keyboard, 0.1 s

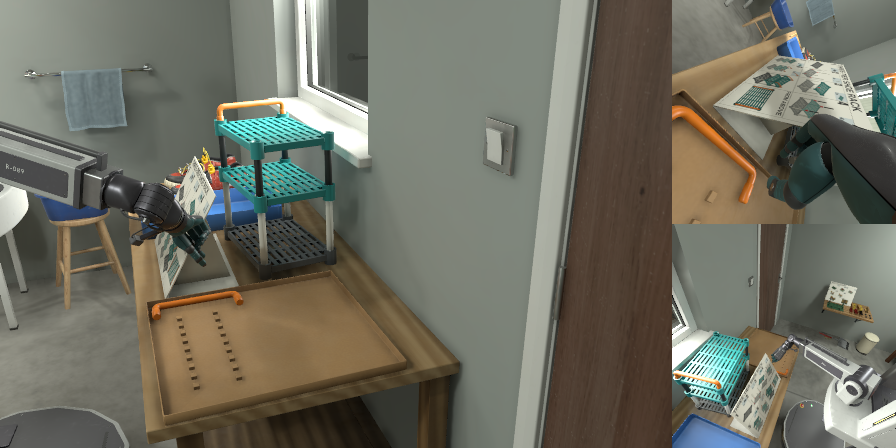R -338 602 1363, 46 88 10, -22 0 98, 14, tips 15 25 122, 15 70 123, 6 37 87, -8 31 78, -18 32 70. Base. Camera 738, -1 36 93, 100 2 0

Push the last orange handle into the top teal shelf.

> a8 f22 s2 q2
